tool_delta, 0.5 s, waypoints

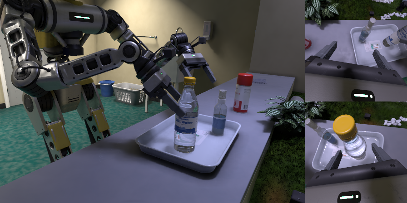R 88 187 585, 71 69 -13, -18 0 -98, 90. L 200 156 825, 43 70 -57, -80 0 -60, 110. Camera 321, 1 28 96, 100 -3 0

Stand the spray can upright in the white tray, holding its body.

R493500404500500500517 L455383495514520490500
